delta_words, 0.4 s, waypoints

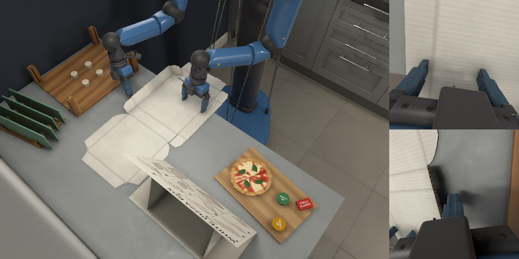R -295 1071 924, 17 93 -34, -73 35 59, 0. L -15 1092 875, -12 98 -14, -76 0 65, 94. Base. Camera 1109, -1 83 56, 100 1 0

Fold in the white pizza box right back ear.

R right 17 up 3 near 72 tipaway 0 L right 2 down 10 away 2 tipaway 0 open 1 B500500500
